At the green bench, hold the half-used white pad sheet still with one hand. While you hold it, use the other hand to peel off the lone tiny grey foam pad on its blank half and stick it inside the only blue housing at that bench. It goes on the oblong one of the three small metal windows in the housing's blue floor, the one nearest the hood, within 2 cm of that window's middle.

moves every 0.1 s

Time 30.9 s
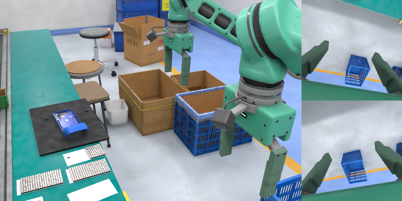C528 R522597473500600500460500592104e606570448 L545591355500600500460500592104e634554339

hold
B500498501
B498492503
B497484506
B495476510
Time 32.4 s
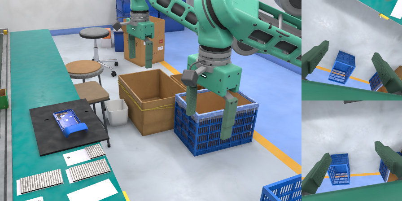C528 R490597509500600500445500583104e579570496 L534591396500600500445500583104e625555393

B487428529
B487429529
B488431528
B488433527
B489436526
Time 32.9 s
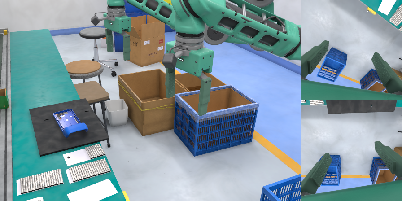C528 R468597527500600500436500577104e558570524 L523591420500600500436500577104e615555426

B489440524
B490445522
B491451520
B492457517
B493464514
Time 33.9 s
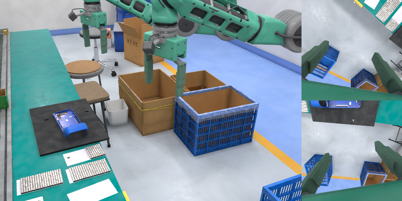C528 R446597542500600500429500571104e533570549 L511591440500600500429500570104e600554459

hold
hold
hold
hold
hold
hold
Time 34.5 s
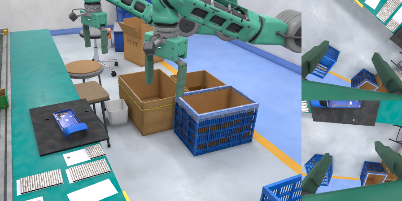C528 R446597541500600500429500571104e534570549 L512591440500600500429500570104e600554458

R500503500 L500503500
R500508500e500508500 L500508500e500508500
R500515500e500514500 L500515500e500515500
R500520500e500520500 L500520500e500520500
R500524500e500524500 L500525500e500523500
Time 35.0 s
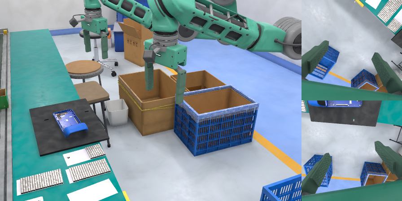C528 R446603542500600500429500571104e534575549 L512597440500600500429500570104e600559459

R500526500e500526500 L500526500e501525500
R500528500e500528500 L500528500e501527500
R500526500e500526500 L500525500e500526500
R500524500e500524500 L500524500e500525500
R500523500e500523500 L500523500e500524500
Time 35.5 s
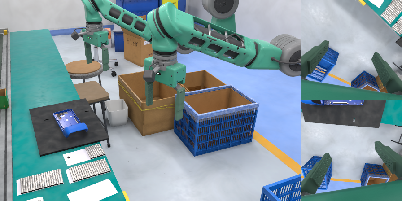C528 R446616542500600500429500571104e534587549 L512610440500600500429500570104e601572459

R500524500e500524500 L500524500e500524500
R500524500e500524500 L500524500e500524500
R500524500e500524500 L500524500e500524500
R500524500e500524500 L500524500e500524500
R500524500e500524500 L500524500e500524500
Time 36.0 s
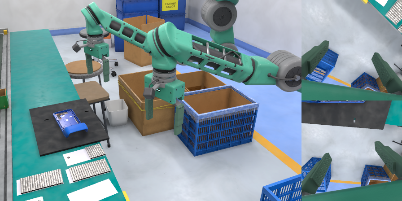C528 R446628542500600500429500571104e534599549 L512622440500600500429500570104e601584459

R500523500e500523500 L500523500e500523500
R500522500e500522500 L500522500e500522500
R500521500e500521500 L500521500e500521500
R500521500e500521500 L500521500e500521500
R500520500e500521500 L500520500e500521500
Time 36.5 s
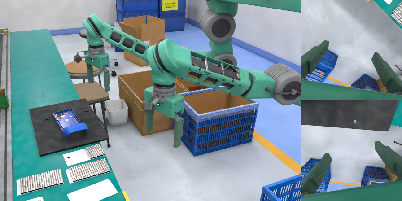C528 R446638542500600500429500571104e534610549 L512633440500600500429500570104e601594459

R500521500e500521500 L500521500e500521500
R500520500e500520500 L500519500e500520500
R500517500e499518499 L500517500e499518499
R500511500e499513499 L500511500e499513499
Re499506499 Le499507499
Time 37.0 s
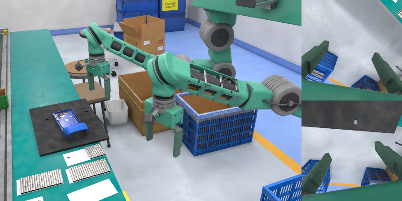C528 R446646542500600500429500571104e533619549 L512640440500600500429500570104e600604459

hold
hold
hold
R499502492500496500460 L494503502498503502460
R497502482500491500460 L486505503496506504460
R495503471500485500460 L477508506494510506460
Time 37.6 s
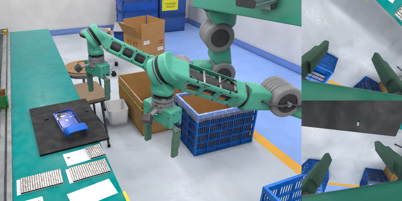C528 R446647539500600500426500567104e533619548 L510641441498600498432500573104e600605459

R494503465500481500500 L472509507493512507500
R494503460500479500500 L469509508492514509500
R494503460500479500460 L468509508491514509460
R494503460500480500460 L468509508491514509460
R494503460499480500460 L468510508491514509460
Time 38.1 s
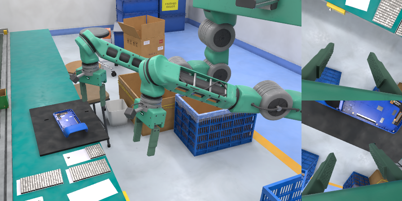C528 R444648522500600500409500542078e528619542 L497645444486598487447503585079e595610463

R494502460499479501460 L467509508491515510460
R494503460500479500460e491494485 L467509509491515510460e496515507
R494503460500479500460e491488485 L468508509492514510460e495514506
R493502460500479500500e491486484 L468509509492514509460
R493501460499479501500 L467508509491514509461
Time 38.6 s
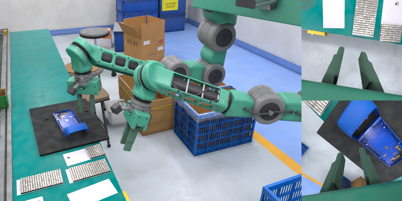C528 R440649501500600501400500504029e524615535 L479650448466592479470511595030e592616466

R494502460499480500500 L468508509491515509500
R494503460499480500500 L468508510491515510500
R494503460500479500500 L468508509491514510500
R494504460500479501500 L467508510492514509500
R494506461500479501500 L468508510492514509500
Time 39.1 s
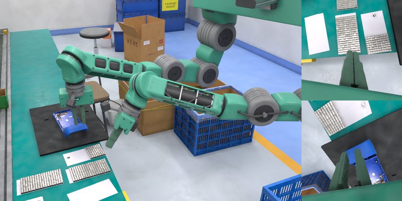C528 R438651481500600501405501469016e518611525 L464654452448582476490522597000e590619468

R494511462499479501500 L468508510491515509500
R494515464499480500500 L469510510491515509500
R495520466500480500500 L469510509492515509500
R495523469500480500500 L470512507492514510500
R496524473499481501500 L474512504492513509500
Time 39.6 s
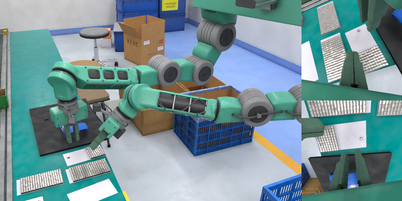C528 R435658464501600501421501439016e513608516 L449659457432570480509536593000e586620469

R496522478499484501500 L480513502493511507500
R498517485499488501500 L485510501495508505500
R498511490500492500500 L490508500497506504500
R498505495 L494503499
R499502497
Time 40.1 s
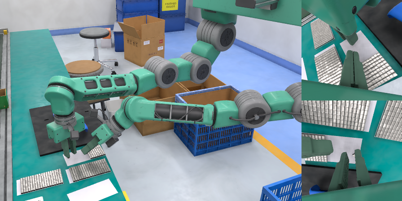C528 R434665457500600501434501425016e511608512 L442663457424563484518544588000e584621468

L500500500
hold
hold
hold
L499501500
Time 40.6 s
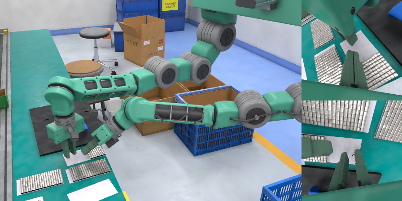C528 R434666457500600500434500425016e511608512 L442663457424563484518544588000e584621468

L496506500499500500500
L494510501
L496510501
L499507501
L502505500
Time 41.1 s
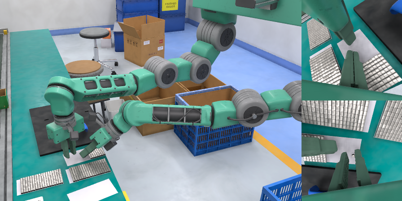C528 R434666457500600500434500425016e511608512 L440667458424563483518545588000e583620468

L502504500
L502505500
L502506500
L502507500
hold
hold
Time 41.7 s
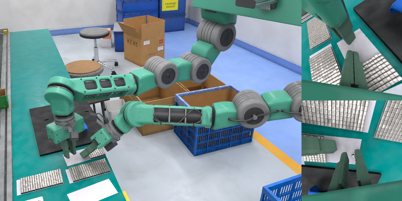C528 R434666457500600500434500425016e511608512 L440667458424562483517545587000e583621469

R498503503500495500500e499506502 Le500500500
R495506505499490500500e499508502
R494508507499487500500e497507503 L503508500
R494507506500487500500
R496507504500491500500
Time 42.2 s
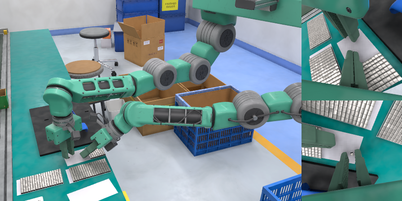C528 R432668459500600500446500416016e509610513 L440667458423562483517545587000e584622469

R499508502
R501507500
R501506500
R501504500
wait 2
R502502501500500500484
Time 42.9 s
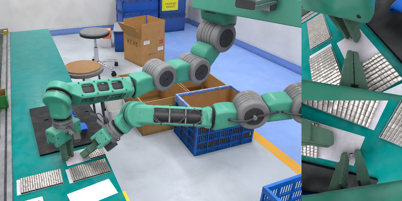C528 R431670459500600499449500414016e509611513 L440667458423562483517545587000e584622469

hold
hold
hold
hold
hold
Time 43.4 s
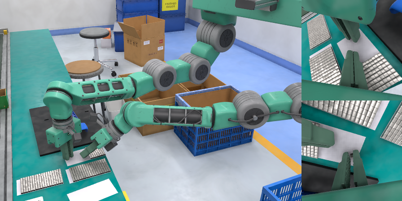C528 R431671459500600500449500414009e509611513 L440667458423562483517545587000e584622469

R501501500
hold
hold
hold
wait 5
R502501500
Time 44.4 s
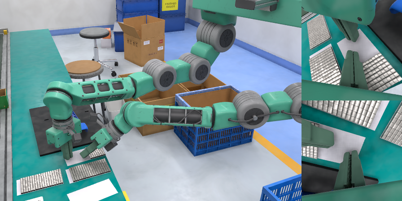C528 R431671459500600499449500414003e509611513 L440667458423562483517545587000e584622469

hold
hold
hold
R501498500
R501494500
R501484500500502500500
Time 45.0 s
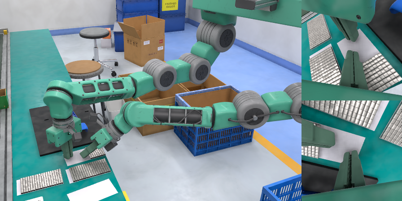C528 R432669459500600499448500414003e510611513 L440667458423562483517545587000e584622469

R500475502500504500500
R498465508500507500500
R496462518501509500500
R493471532501510500500
R490485545501510499500
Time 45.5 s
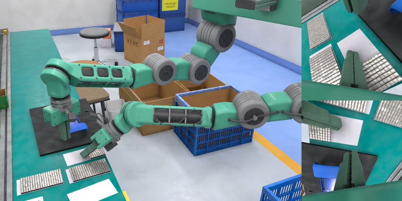C528 R430655465499600500439499421003e509606515 L440667458423562483517545587000e584622469

R488497553500510499500
R487499554500510499500 L503509500
R487501553501510500500
R487500553501510500500
R486500553500510500500 L503508500
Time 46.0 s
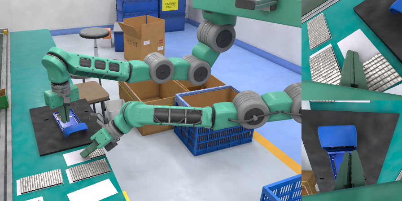C528 R422654493500600500425500434003e508609527 L440667458423562483517545587000e584622469

R487501553500510500500
R487502553500510500500 L503509500
R488505550501510500500e496499520
R490513540501509500500
R494522526501507500500
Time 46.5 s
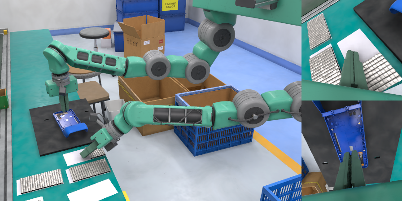C528 R416657516500600500416500446003e506610537 L440667458423562483517545587000e583621469

R498525513500505500500
R500519505500504500500
R500510501
R501505499500501500500
R501501499
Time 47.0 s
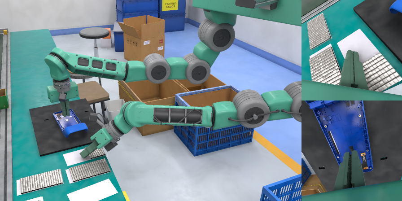C528 R415663518500600500413500450003e506615538 L440667458423562483517545587000e583621469

hold
hold
R501503500
R501507498
R501510497
R502511498
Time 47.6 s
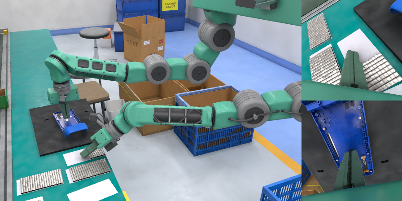C528 R415666517500600500413500450003e507615538 L440667458423562483517545587000e583621469

R502509499
R502507500
R501505500
R501504501
R502504501
R502505501
hold
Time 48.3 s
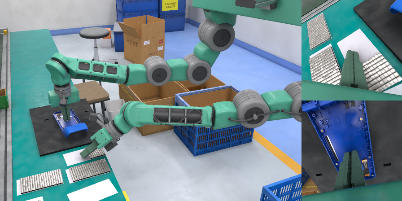C528 R415668516500600500413500451003e507617538 L440667458423562483517545587000e584621469

hold
hold
R502504501
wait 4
R501501500500500500510
R501501500500500500507
hold
hold
R502502501
hold
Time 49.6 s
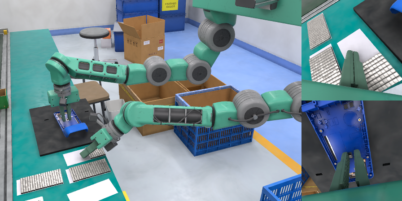C528 R415668516499600500413499451013e507617538 L440667458423562483517545587000e584621469

R502500501
R503496501
R503486501500500499517
R503472501
R506463500
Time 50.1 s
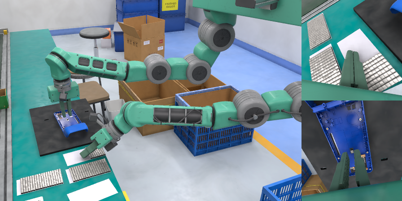C528 R416660517500600500413500451013e507615538 L440667458423562483517545587000e583621469

R511460499
R514467499
R512476499
R509487500
hold
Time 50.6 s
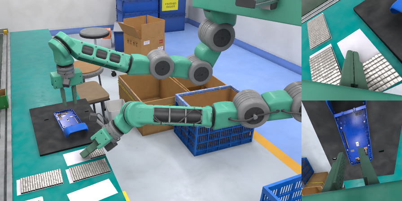C528 R421648516500600500413500451030e510610538 L440667458423562483517545587000e583621469

R502498500
hold
R501500500
L501500500500500500500
L502496500500500499500
L504490500500500499530
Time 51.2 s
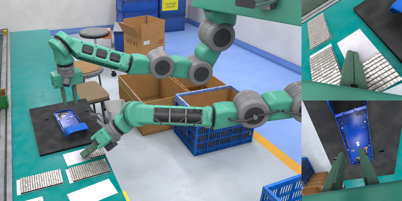C528 R421648516500600500413500451030e510609538 L441667458424562483518545587000e584621469

L509480502
L516473504
L525472507
L530478507
L527485506
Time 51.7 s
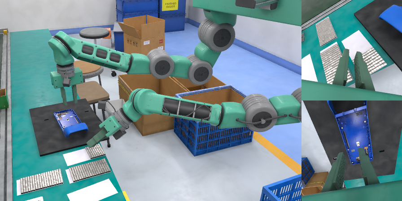C528 R421648516501600500413500451030e510609538 L450656460424562483518545587019e592626469

L518489504
L508494502
hold
L500500501
hold
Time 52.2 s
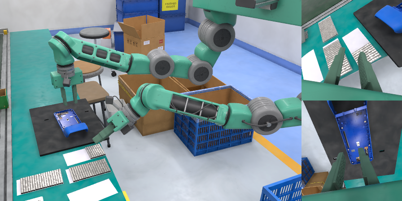C528 R421648516500600500413500451030e510609538 L454653461424562483518545587030e596628470

hold
hold
hold
hold
hold
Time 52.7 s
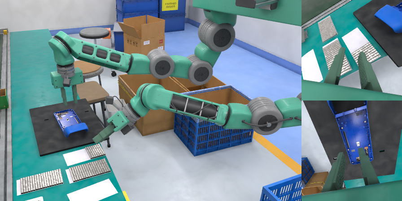C528 R421648516500600500413500451030e510609538 L454653461424563483518545587030e596628470

hold
hold
hold
hold
hold
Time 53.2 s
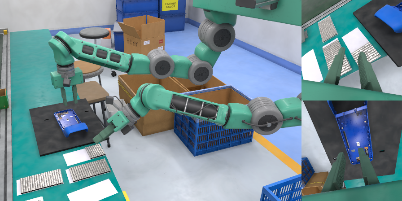C528 R421648516500600500413500451030e510609538 L454653461424563483518545587030e596628470

done
